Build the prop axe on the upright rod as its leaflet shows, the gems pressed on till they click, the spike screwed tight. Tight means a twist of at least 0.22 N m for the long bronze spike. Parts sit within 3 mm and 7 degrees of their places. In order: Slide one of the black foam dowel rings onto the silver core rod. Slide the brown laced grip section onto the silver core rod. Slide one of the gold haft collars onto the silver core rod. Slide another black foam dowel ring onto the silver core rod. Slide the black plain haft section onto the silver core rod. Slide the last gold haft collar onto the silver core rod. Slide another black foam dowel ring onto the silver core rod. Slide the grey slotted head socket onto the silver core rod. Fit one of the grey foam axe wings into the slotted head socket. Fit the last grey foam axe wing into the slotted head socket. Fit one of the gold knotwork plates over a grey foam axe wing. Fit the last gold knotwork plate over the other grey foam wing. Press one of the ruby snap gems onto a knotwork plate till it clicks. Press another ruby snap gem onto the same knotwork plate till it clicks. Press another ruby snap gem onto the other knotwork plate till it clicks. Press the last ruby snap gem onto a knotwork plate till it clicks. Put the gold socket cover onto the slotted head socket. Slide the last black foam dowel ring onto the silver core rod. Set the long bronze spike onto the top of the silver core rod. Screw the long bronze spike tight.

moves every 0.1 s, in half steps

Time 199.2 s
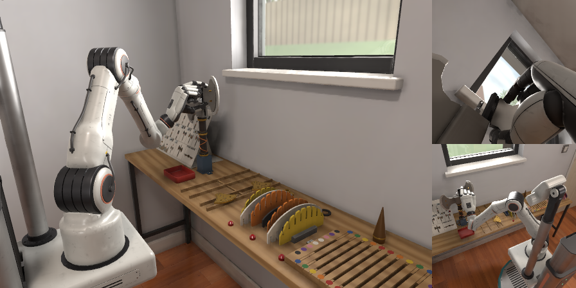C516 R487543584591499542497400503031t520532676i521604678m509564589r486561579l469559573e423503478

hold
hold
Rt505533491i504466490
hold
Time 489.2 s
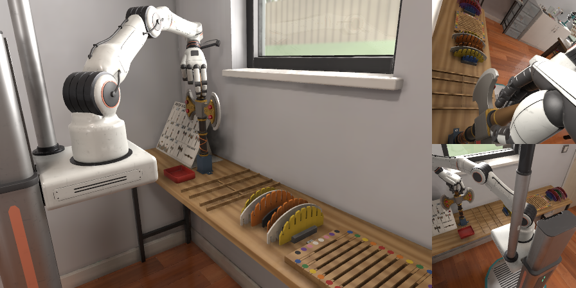C516 R481540595500600500507500400036t521538677i534594678m509596678r486561580l468559573e440471530

Rt500495500r500497508l501498504
Ri500503500r500498505l501498507
Rr500498508
Rr500499507l500500503
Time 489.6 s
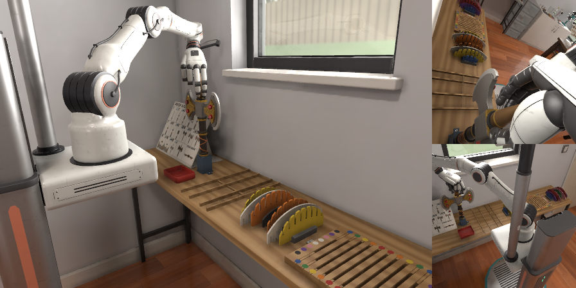C516 R481540595500600500507500400043t521534677i534598678m509599678r486558588l469556580e440471530

R498500496500496500500r500499506l501500502
R500498494500472500500l501500502
R498498496500446500500l500500502
R497496497501432498500l500500502
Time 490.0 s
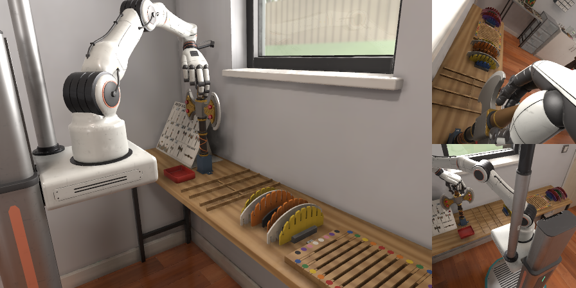C516 R481541594499600499527500404043t521534677i534598678m509599678r486557594l470556583e437466527

R497496497501420498500
R498494496501414498500l501499501
R500494497501412498500l501499501
R498494499501410498500
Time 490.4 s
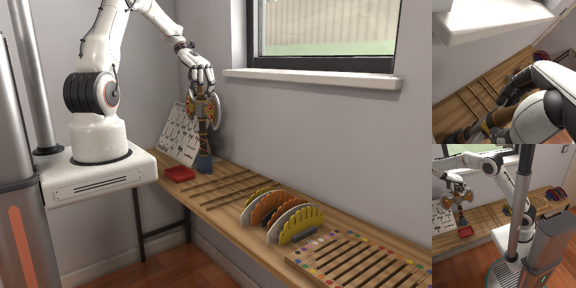C516 R481541595499600499584500446043t521534677i534598678m509599678r486557594l470555584e429451513

R497494497501408498500
R497494495501408498500
R498496496503408500500
R498496496503408500500
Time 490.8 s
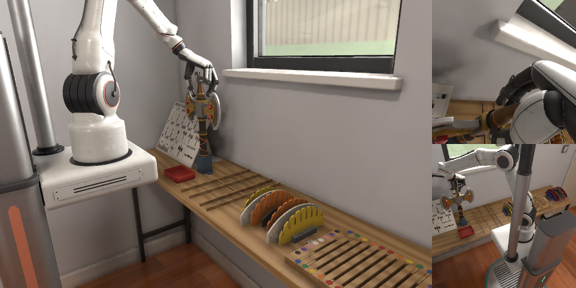C516 R481541595499600498600501505043t521534677i534598678m509599678r486557594l470555585e425440495

R498494496504416498500
R500494494504430498500
R500496494503438500500
R500498497502442501500
